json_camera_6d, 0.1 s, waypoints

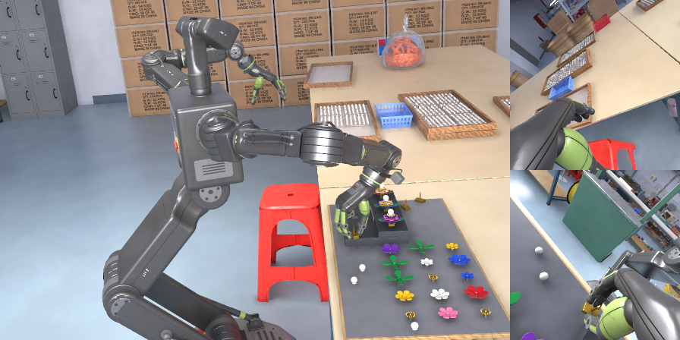R 263 166 1625, 8 94 34, -96 16 -22, 13, tips 15 32 124, 23 60 125, 6 60 125, -10 41 58, -22 41 53. L 51 -264 2283, 9 93 35, -97 16 -17, 96, tips 15 12 123, 21 -106 124, 4 -106 125, -13 -107 122, -28 -104 102. Base. Camera 815, -9 -93 -35
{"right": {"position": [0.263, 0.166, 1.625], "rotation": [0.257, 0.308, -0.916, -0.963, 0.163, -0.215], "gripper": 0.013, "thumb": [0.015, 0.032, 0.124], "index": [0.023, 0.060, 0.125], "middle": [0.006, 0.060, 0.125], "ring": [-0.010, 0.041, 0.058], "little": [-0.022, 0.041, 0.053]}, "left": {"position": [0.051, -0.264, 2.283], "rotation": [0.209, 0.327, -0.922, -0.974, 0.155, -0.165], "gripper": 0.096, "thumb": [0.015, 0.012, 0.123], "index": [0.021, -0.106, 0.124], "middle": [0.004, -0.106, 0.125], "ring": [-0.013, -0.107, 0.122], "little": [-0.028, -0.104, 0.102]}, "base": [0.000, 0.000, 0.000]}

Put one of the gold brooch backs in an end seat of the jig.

{"right": {"position": [0.278, 0.145, 1.667], "rotation": [0.095, 0.336, -0.937, -0.991, 0.118, -0.058], "gripper": 0.000, "thumb": [0.016, 0.038, 0.122], "index": [0.023, 0.057, 0.124], "middle": [0.007, 0.058, 0.124], "ring": [-0.011, 0.041, 0.057], "little": [-0.021, 0.041, 0.053]}, "left": {"position": [0.051, -0.264, 2.283], "rotation": [0.209, 0.327, -0.922, -0.974, 0.155, -0.165], "gripper": 0.096, "thumb": [0.015, 0.012, 0.123], "index": [0.021, -0.106, 0.124], "middle": [0.004, -0.106, 0.125], "ring": [-0.013, -0.107, 0.122], "little": [-0.028, -0.104, 0.102]}, "base": [0.000, 0.000, 0.000]}
